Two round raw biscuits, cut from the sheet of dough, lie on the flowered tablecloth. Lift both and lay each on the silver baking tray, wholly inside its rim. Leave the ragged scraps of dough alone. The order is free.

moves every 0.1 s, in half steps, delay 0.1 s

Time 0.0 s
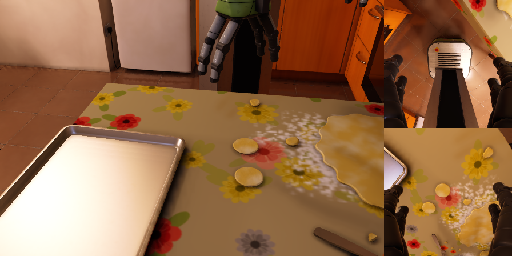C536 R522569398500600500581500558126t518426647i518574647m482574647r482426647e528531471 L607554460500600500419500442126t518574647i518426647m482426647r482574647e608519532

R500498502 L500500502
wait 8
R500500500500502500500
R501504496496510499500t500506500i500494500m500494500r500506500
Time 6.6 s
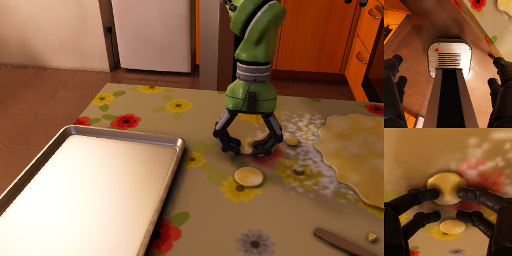C536 R525609379497598479599500485018t518484630i518517630m482516631r482484631e528549469 L607554460500600500419500442126t518574647i518426647m482426647r482574647e608519532

Rt500502500i500495500m500495500r500505500
Rt500503500i500495500m500495500r500505500
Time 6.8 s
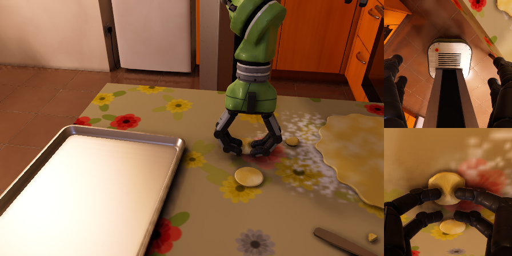C536 R526609379497598479599500485014t518485630i518515630m482514631r482486631e528549469 L607554460500600500419500442126t518574647i518426647m482426647r482574647e608519532

Rt500503500i500495500m500495500r500505500
Rt500504500i500495500m500495500r500505500
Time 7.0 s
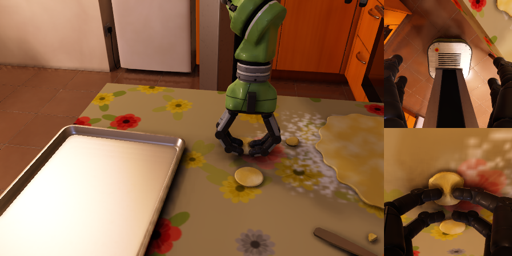C536 R526609379497598479599500485010t518487630i518512630m482511631r482489631e528549469 L607554460500600500419500442126t518574647i518426647m482426647r482574647e608519532

Rt500504500i500495500m500495500r500505500
Rt500504500i500495500m500495500r500505500
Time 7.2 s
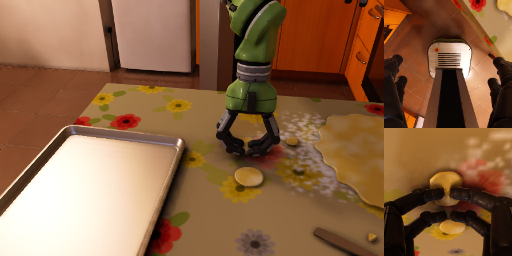C536 R526609379497598479599500485005t518489630i518510630m482508631r482492631e528549469 L607554460500600500419500442126t518574647i518426647m482426647r482574647e608519532

Rt500504500i500495500m500495500r500505500
Rt500504500i500495500m500494499r500506499
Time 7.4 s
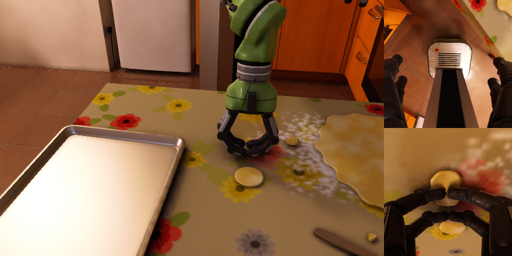C536 R526609379497598479599500485002t518490631i518508631m482507631r482493631e528549469 L607554460500600500419500442126t518574647i518426647m482426647r482574647e608519532

Rt500505500i500495500m500494499r500506499
Rt500502499i500497498m500495497r500505497
Rt500504497i500494496m500492495r500508495
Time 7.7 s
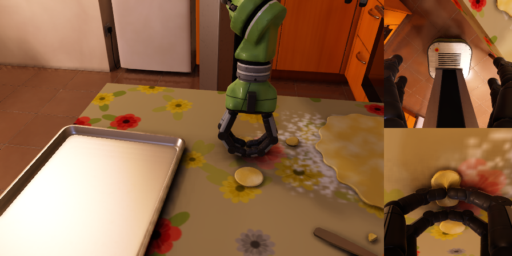C536 R526608379497598479599500485000t518492632i518507632m482506633r482494633e528549469 L607554460500600500419500442126t518574647i518426647m482426647r482574647e608519532

Ri500493496
R500498502
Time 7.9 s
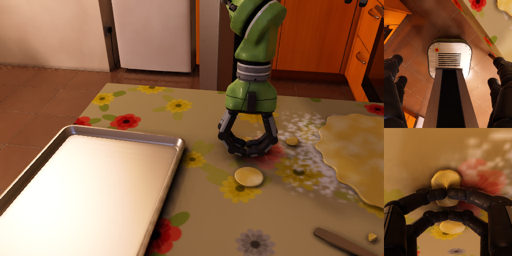C536 R526609379497598479599500485000t518492631i518507631m482506632r482494632e528549469 L607554460500600500419500442126t518574647i518426647m482426647r482574647e608519532

R500484502
R498464500
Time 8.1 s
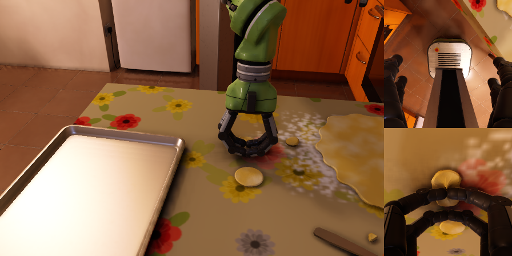C536 R526608380497598479599500485000t518492631i518507631m482506632r482494632e528549470 L607554460500600500419500442126t518574647i518426647m482426647r482574647e608519532

R489438499
R474428494
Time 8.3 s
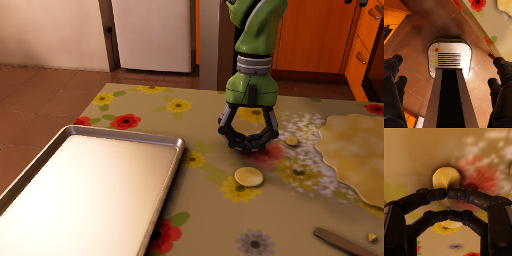C536 R525604379497598479599500485000t518492631i518507631m482506632r482494632e528548469 L607554460500600500419500442126t518574647i518426647m482426647r482574647e608519532

R441444488
R411468482
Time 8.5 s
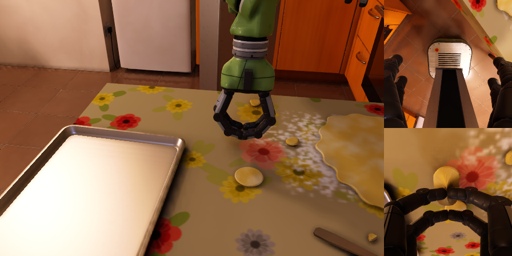C536 R519595378497598479599500485000t518492631i518507631m482506632r482494632e527547467 L607554460500600500419500442126t518574647i518426647m482426647r482574647e608519532

R398486479
R393494478
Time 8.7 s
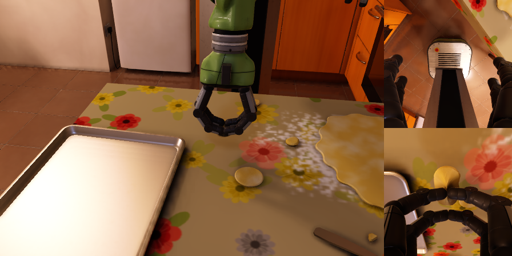C536 R508594376497598479599500486000t518492631i518507631m482506632r482494632e525546463 L607554460500600500419500442126t518574647i518426647m482426647r482574647e608519532

R394498480
R394498480
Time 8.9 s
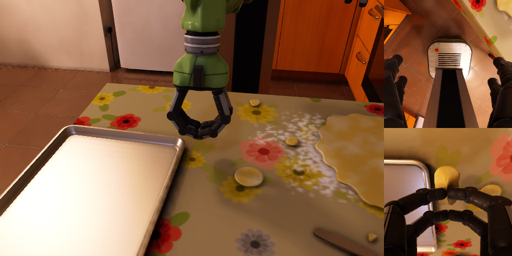C536 R497594373498598479599499486000t518492631i518507631m482506632r482494632e522545458 L607554460500600500419500442126t518574647i518426647m482426647r482574647e608519532

R396498479
R400504480
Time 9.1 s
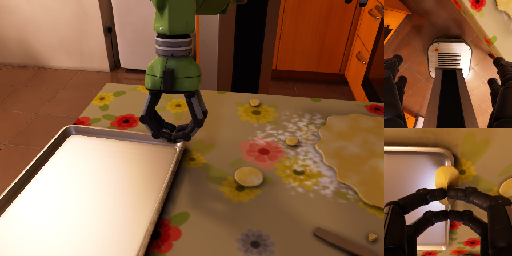C536 R488594371498598479599499486000t518492631i518507631m482506632r482494632e520544456 L607554460500600500419500442126t518574647i518426647m482426647r482574647e608519532

R411522482
R429540487
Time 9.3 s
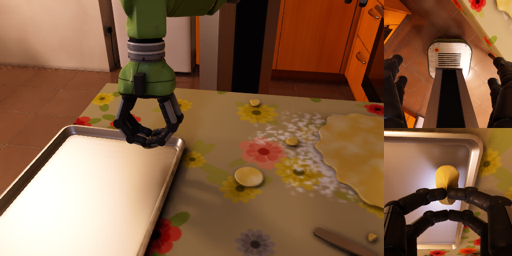C536 R476596368498598480599499486000t518492631i518507631m482506632r482494632e513542449 L607554460500600500419500442126t518574647i518426647m482426647r482574647e608519532

R461550493
R489550499
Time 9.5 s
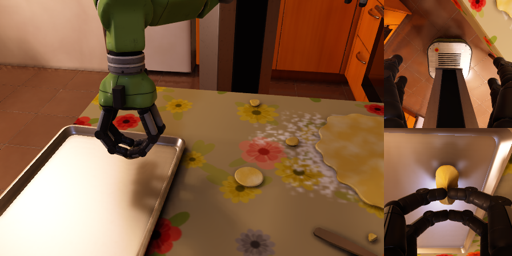C536 R471600367498598480599499485000t518492631i518507631m482506632r482494632e512542447 L607554460500600500419500442126t518574647i518426647m482426647r482574647e608519532

R502540501
R503524503
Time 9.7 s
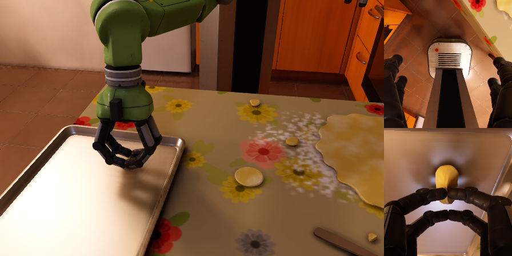C536 R470606367497598480599500485000t518492631i518507631m482506632r482494632e511542447 L607554460500600500419500442126t518574647i518426647m482426647r482574647e608519532

R503510503
hold
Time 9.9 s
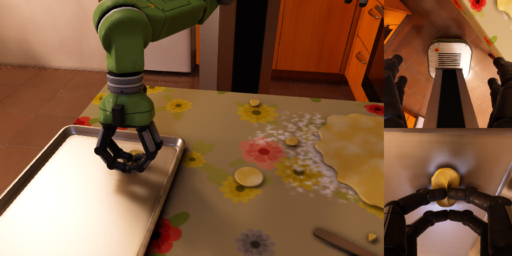C536 R471607367497598479599500485000t518492631i518507631m482506632r482494632e511542447 L607554460500600500419500442126t518574647i518426647m482426647r482574647e608519532

R500502502
hold
Rt500503498i500495497m500493496r500507496
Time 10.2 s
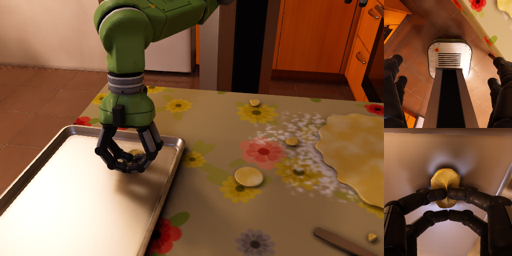C536 R470608367497598479599500485000t518492631i518507631m482506632r482494632e511542447 L607554460500600500419500442126t518574647i518426647m482426647r482574647e608519532

Rt500499499i500500498m500500497r500500497
Rt500492499i500509499m500509498r500491498
Rt500488501i500513500m500514499r500486499
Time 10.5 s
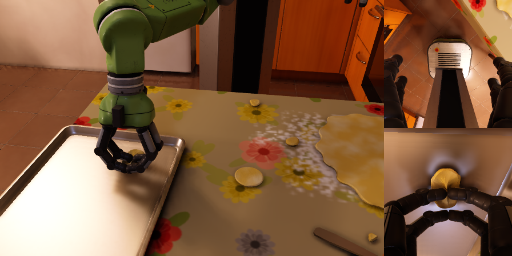C536 R471608367497598479599500485002t518490630i518508630m482508631r482492631e511543447 L607554460500600500419500442126t518574647i518426647m482426647r482574647e608519532

Rt500488501i500513501
Rt500491501i500510501
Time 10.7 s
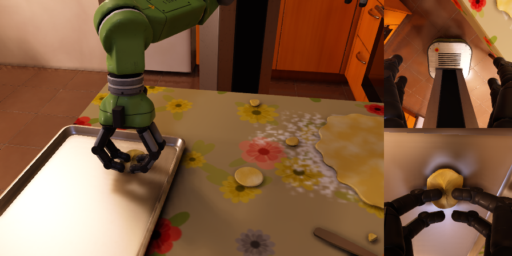C536 R471608367497598479599500485018t518482630i518517630m482517631r482483631e511543447 L607554460500600500419500442126t518574647i518426647m482426647r482574647e608519532

Rt500494501i500507501
Rt500496501i500505501
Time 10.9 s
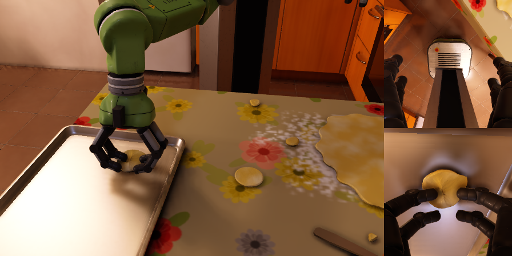C536 R471608367497598479599500485025t518479630i518520630m482519631r482481631e511543447 L607554460500600500419500442126t518574647i518426647m482426647r482574647e608519532

hold
hold
R500496502t500500501
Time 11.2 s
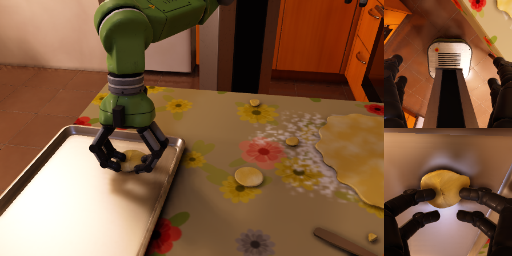C536 R471608367497598479599500485030t518477630i518522630m482520631r482480631e511543447 L607554460500600500419500442126t518574647i518426647m482426647r482574647e608519532

R500484502i500501501
R506468500t500501501i500499501
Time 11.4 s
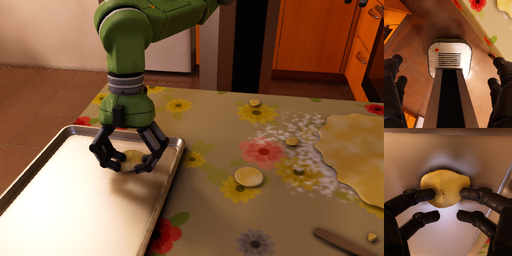C536 R471607367497598479599500485031t518477631i518524631m482520631r482480631e511542447 L607554460500600500419500442126t518574647i518426647m482426647r482574647e608519532

R522450496t500502500i500497500
R545446491t500502499
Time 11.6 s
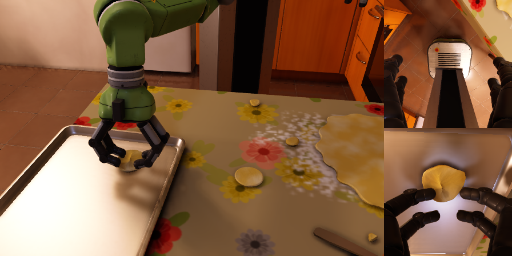C536 R472602367497598479599500485029t518478631i518522631m482520631r482480631e512542447 L607554460500600500419500442126t518574647i518426647m482426647r482574647e608519532

R572458482t500502499
R591480477
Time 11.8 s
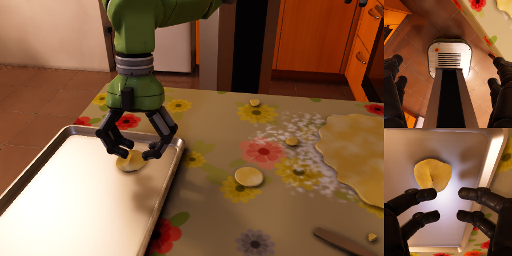C536 R480597365497598479599500485026t518479631i518521631m482520631r482480631e514542448 L607554460500600500419500442126t518574647i518426647m482426647r482574647e608519532

R599494477
R599498477
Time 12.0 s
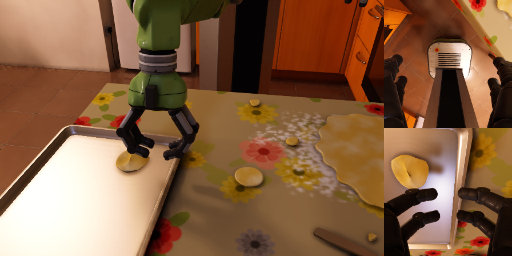C536 R490597362496598479599501485025t518480630i518521631m482520631r482480631e518543448 L607554460500600500419500442126t518574647i518426647m482426647r482574647e608519532

R597500477
R597500477
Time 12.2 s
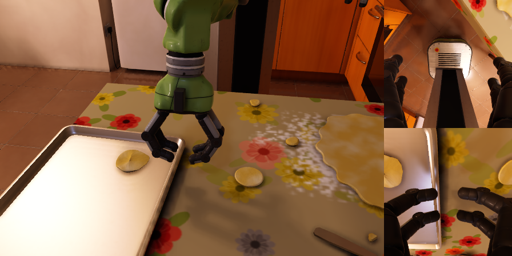C536 R501597360496598479599501485025t518480630i518521631m482520631r482480631e521543447 L607554460500600500418500442126t518574647i518426647m482426647r482574647e608519532

R595498478500500498500
R590498479
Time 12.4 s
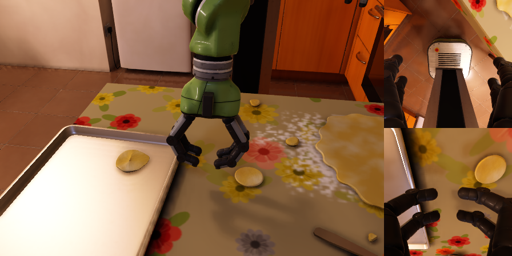C536 R511597357496598480599501485025t518480630i518521631m482520631r482480631e524543446 L607554460500600500419500442126t518574647i518426647m482426647r482574647e608519532

R576498483
R559500487
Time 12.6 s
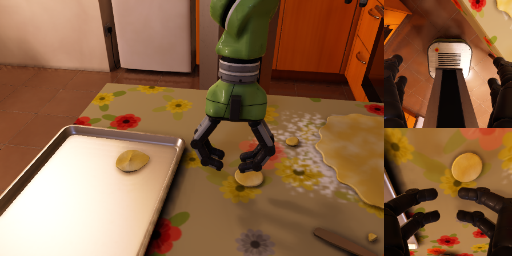C536 R518597355496598480599501485025t518480630i518521631m482520631r482480631e525542445 L607554460500600500419500442126t518574647i518426647m482426647r482574647e608519532

R539500492
R524498496
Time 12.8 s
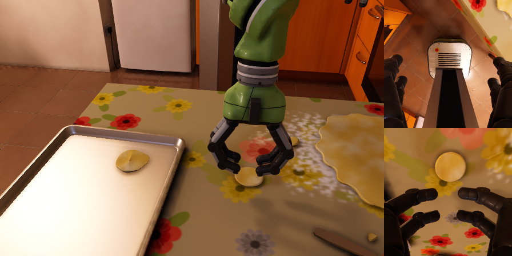C536 R524597354497598480599500485025t518480630i518521631m482520631r482480631e527542443 L607554460500600500419500442126t518574647i518426647m482426647r482574647e608519532

R511498501
hold
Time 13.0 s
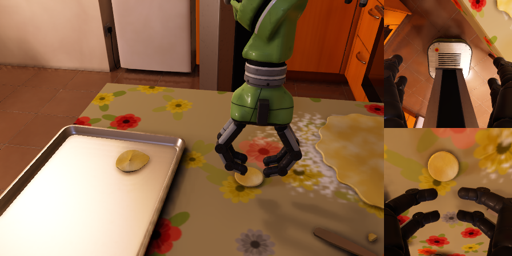C536 R526597353497598480599500485025t518480630i518521631m482520631r482480631e528542443 L607554460500600500419500442126t518574647i518426647m482426647r482574647e608519532

R500498502
hold
R499500504
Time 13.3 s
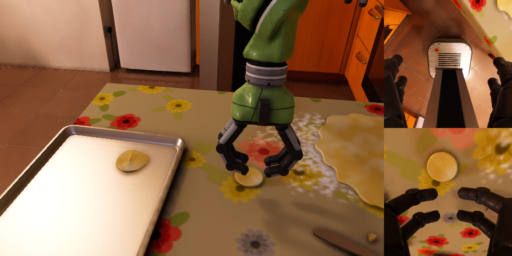C536 R526597353497598479599500485025t518480630i518521631m482520631r482480631e528542443 L607554460500600500419500442126t518574647i518426647m482426647r482574647e608519532

R496512509
R496524516
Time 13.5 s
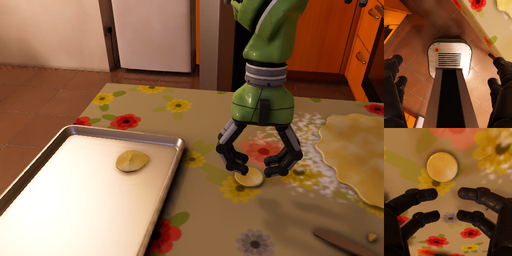C536 R525598354497598479599500485025t518480630i518521631m482520631r482480631e528542444 L607554460500600500419500442126t518574647i518426647m482426647r482574647e608519532

R494534518
R496538516
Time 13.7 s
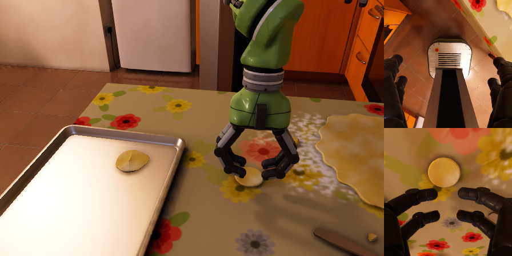C536 R525601355497598480599500485025t518480630i518521631m482520631r482480631e528543445 L607554460500600500419500442126t518574647i518426647m482426647r482574647e608519532

R497534511
R500526506
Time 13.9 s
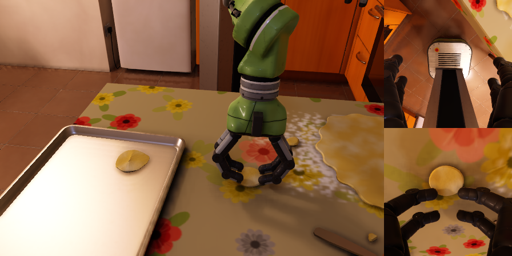C536 R524605357497598480599500485025t518480630i518521631m482520631r482480631e528544446 L607554460500600500419500442126t518574647i518426647m482426647r482574647e608519532

R500516502
R500510502
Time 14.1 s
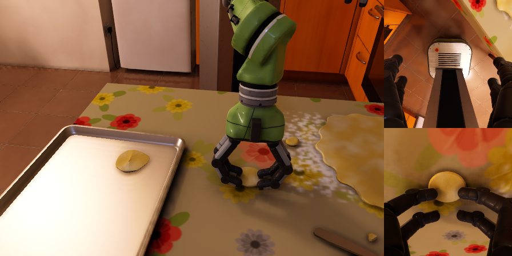C536 R524608357497598479599500485025t518480630i518521631m482520631r482480631e527545447 L607554460500600500419500442126t518574647i518426647m482426647r482574647e608519532

hold
hold
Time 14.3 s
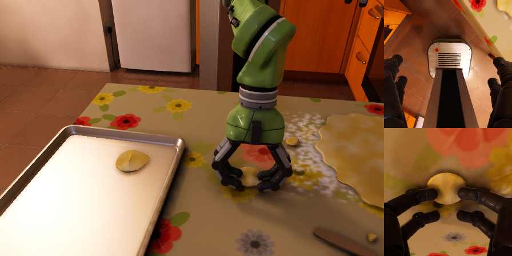C536 R524609357497598479599500485024t518480630i518520630m482520631r482480631e527545447 L607554460500600500419500442126t518574647i518426647m482426647r482574647e608519532

Ri500499500m500498499r500502499
Rt500504500i500495500m500494499r500506499
Rm500495500r500505500
